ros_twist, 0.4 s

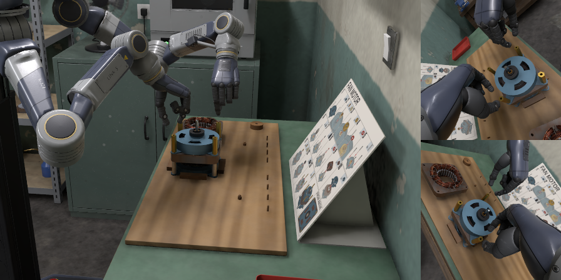R 435 -52 174, 0 0 -100, 85 52 0, 11, tips 15 28 124, 15 65 125, 6 44 74, -10 40 66, -21 39 60. L 545 59 173, 0 0 -100, 0 100 0, 11, tips 15 -28 124, 15 -65 125, 6 -44 74, -10 -41 66, -22 -39 59. Base. Camera 658 -1272 643, -9 92 -39, 99 11 2

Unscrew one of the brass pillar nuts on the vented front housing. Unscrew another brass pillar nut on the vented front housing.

right_twist: {linear: {x: 0.000, y: 0.001, z: -0.046}, angular: {x: 0.00, y: 0.00, z: 0.00}}
right_gripper: {position: 0.005}
right_thumb: {thumb_x: 0.001, thumb_y: 0.009, thumb_z: -0.001}
right_index: {index_x: 0.001, index_y: -0.004, index_z: 0.000}
right_middle: {middle_x: 0.000, middle_y: 0.000, middle_z: -0.003}
right_ring: {ring_x: 0.001, ring_y: 0.000, ring_z: -0.003}
right_little: {little_x: -0.001, little_y: 0.000, little_z: -0.003}
left_twist: {linear: {x: 0.000, y: -0.003, z: -0.047}, angular: {x: -0.02, y: 0.01, z: 0.00}}
left_gripper: {position: 0.010}
left_thumb: {thumb_x: 0.000, thumb_y: 0.000, thumb_z: 0.000}
left_index: {index_x: 0.000, index_y: 0.000, index_z: 0.000}
left_middle: {middle_x: 0.000, middle_y: 0.000, middle_z: 0.000}
left_ring: {ring_x: 0.000, ring_y: 0.000, ring_z: 0.000}
left_little: {little_x: 0.000, little_y: 0.000, little_z: 0.000}
cmd_vel: {linear: {x: 0.000, y: 0.000}, angular: {z: 0.000}}
